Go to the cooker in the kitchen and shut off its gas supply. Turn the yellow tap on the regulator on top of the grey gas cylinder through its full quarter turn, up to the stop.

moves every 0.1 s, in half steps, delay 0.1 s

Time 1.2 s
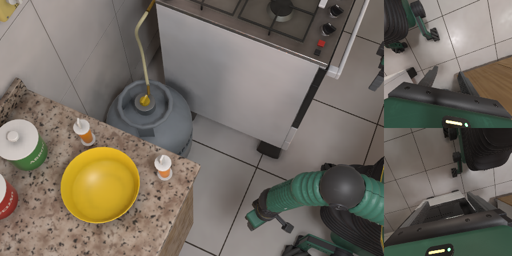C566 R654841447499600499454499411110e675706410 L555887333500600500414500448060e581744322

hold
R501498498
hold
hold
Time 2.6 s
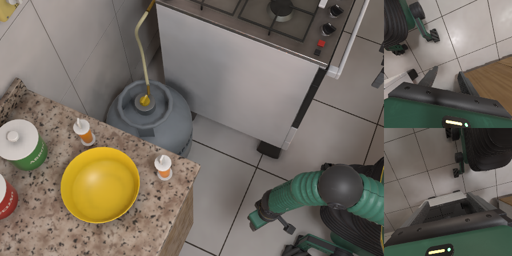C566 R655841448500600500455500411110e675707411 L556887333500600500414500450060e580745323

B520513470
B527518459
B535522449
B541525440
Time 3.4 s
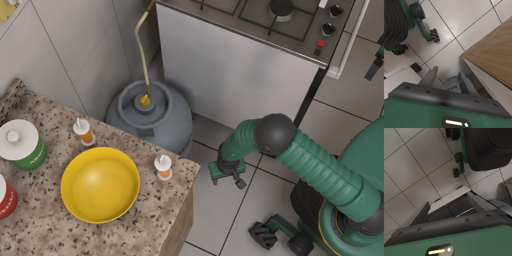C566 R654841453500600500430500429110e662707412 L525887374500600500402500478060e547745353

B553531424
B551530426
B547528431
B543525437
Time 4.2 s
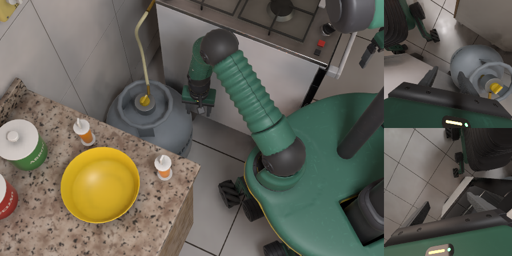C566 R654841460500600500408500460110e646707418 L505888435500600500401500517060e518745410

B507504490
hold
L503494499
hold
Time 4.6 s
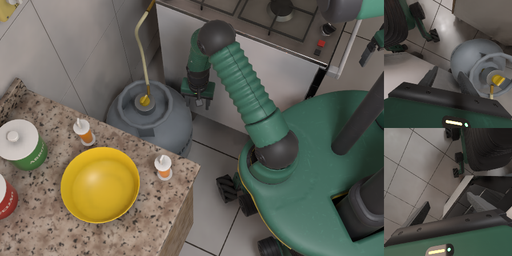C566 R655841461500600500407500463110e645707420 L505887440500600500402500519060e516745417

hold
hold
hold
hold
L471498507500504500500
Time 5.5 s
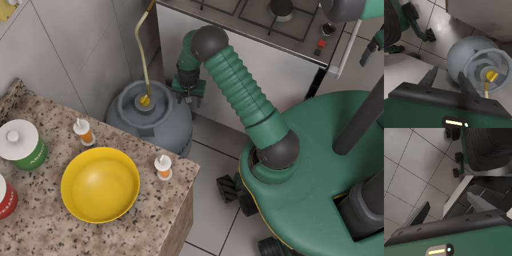C566 R655841461500600500407500463110e645707420 L495888443500600500403500525060e510748414

L403500528502516501500
L403500528502516501500
L404500526502516501500
L404502526502514501500
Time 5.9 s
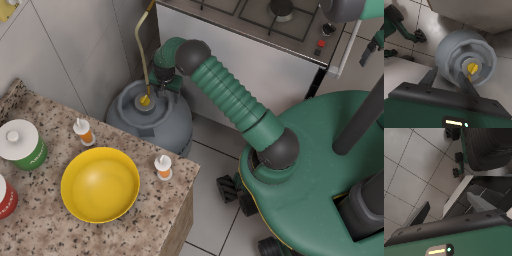C566 R655841461500600500407500463110e645707420 L474888449500600500407500536060e500757409

L408504524502514501500
L431506518502510501500
L459504510502506501500
L483500507
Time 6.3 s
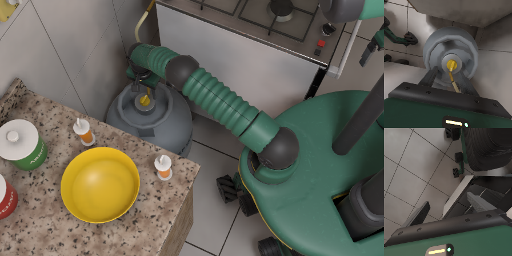C566 R655841461500600500407500463110e645707420 L457890454501600500410501544060e494771407

hold
hold
hold
L501498498
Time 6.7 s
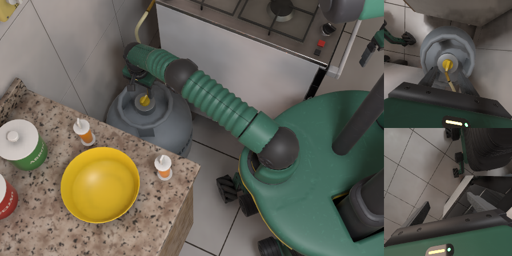C566 R655841461500600500407500463110e645707420 L454890455500600500411500545060e494774407

hold
L501508496499500502467
L500528493
L502542490500502500500
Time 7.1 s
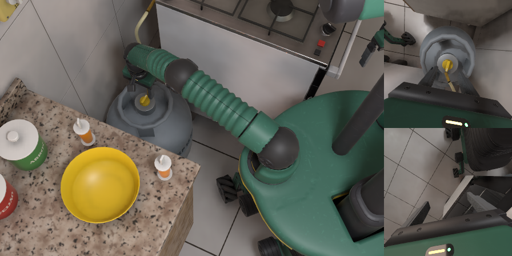C566 R655841461500600500407500463110e645707420 L454891454500600500411500545060e494774407

L502542490
L501532491
L501522496
L502512497
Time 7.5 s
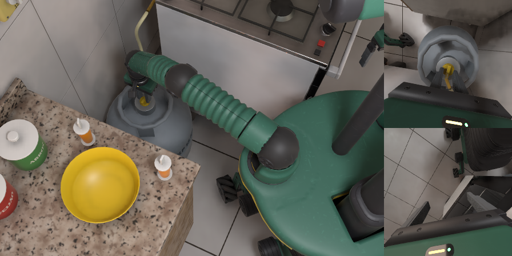C566 R655841461500600500407500463110e645707420 L454900453500600500411500546027e493781407

hold
hold
hold
hold
hold
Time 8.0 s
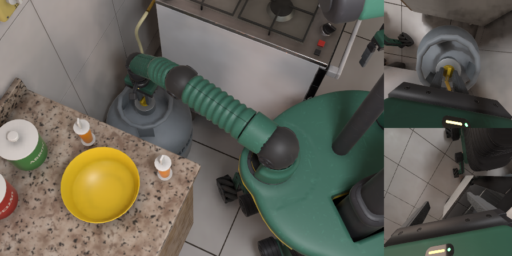C566 R655841461500600500407500463110e645707420 L454902452500600500411500546027e493783407

hold
L502496501
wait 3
L501496498500500500474
hold
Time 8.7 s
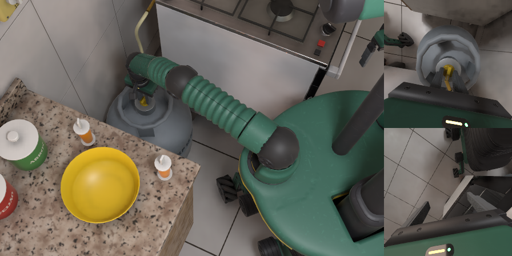C566 R655841461500600500407500463110e645707420 L454902453500600500411500546027e494783407

hold
hold
hold
hold
L504496498500490500500
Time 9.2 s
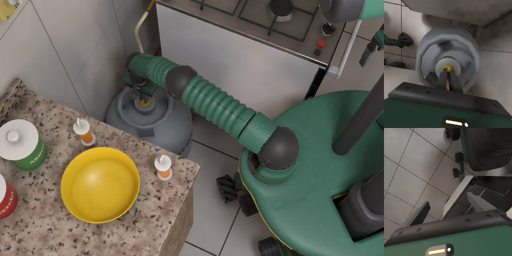C566 R655841461500600500407500463110e645707420 L454902453500600500411500546009e493783407

L504496498500472500500
L504496498500448500500
L504496498500428500500
L504496498500414500500
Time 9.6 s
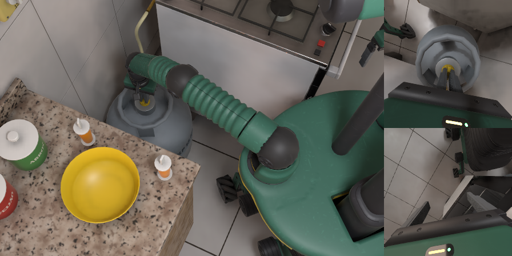C566 R655841461500600500407500463110e645707420 L454902453500600500403500523009e494783407

L504496498500408500500
L504496498500406500500
L504496498500406500500
L504496498500410500500
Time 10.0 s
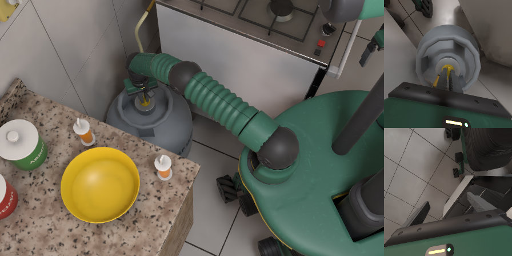C566 R655841461500600500407500463110e645707420 L454902453500600500408500460009e496782410

L504496498500420500500
L504496498500432500500
L504496498500444500500
L506496499500456500500
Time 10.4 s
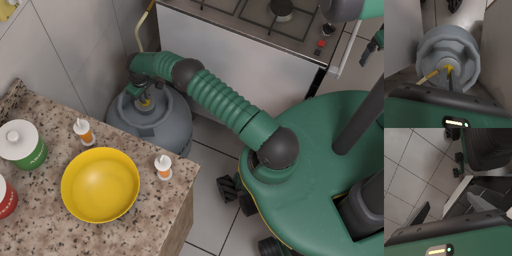C566 R655841461500600500407500463110e645707420 L454902453500600500441500419009e498782412

L506496499500468500500
L506496499500480500500
hold
hold
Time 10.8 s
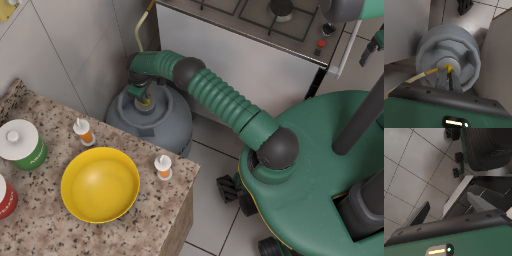C566 R655841461500600500407500463110e645707420 L454902453499600500455500411010e499782413

L506496499498492499512
hold
L501496498
hold
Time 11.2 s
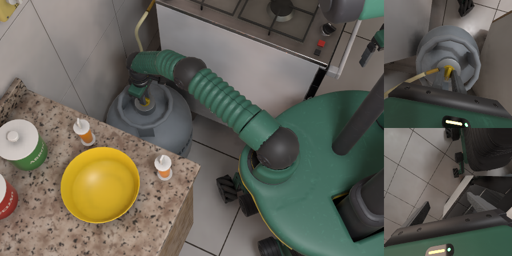C566 R655841461500600500407500463110e645707420 L454902453500600500458500409022e499782413

L501494498500498500503
L501476498
L501454498502500501525
L506426495
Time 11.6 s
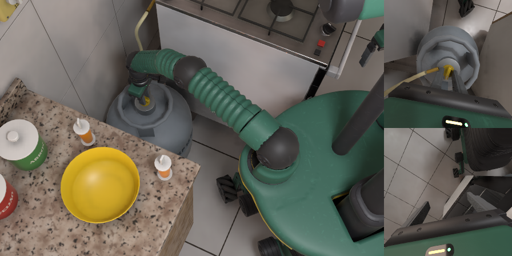C566 R655841461500600500407500463110e645707420 L454899453500600500459500409032e499781413

L514406490500500500538
L524394483
L532394476498500499535
L534406472
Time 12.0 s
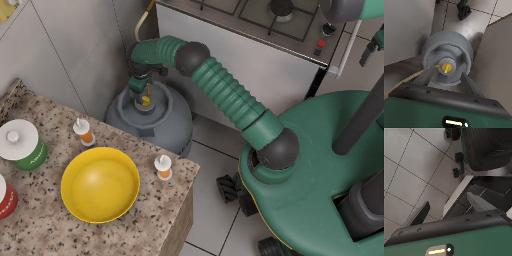C566 R655841461500600500407500463110e645707420 L457881450499600501459500409084e501762412

L532420471498500499519
L526438477
L519454484
L511476491
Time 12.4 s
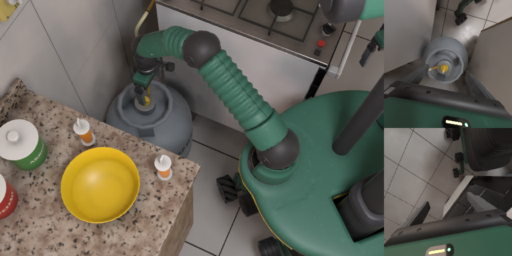C566 R655841461500600500407500463110e645707420 L463866445499600500459500409110e506744408

L505490496
hold
hold
hold
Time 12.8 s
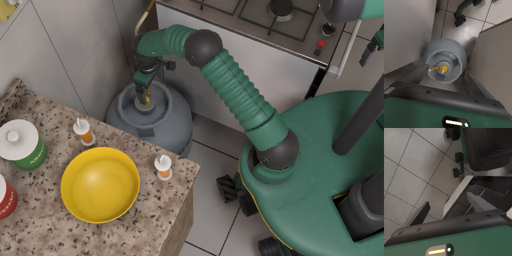C566 R655841461500600500407500463110e645707420 L464864445499600500459500409110e507742407

hold
hold
hold
hold
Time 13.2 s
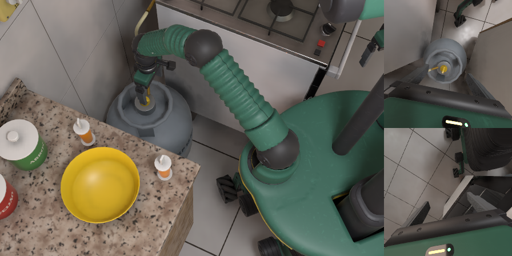C566 R655841461500600500407500463110e645707420 L464864445500600500459500409110e507742407

hold
hold
hold
hold
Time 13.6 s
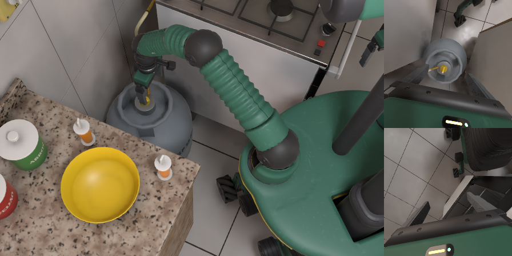C566 R655841461500600500407500463110e645707420 L464864445500600500459500409110e507742407

done
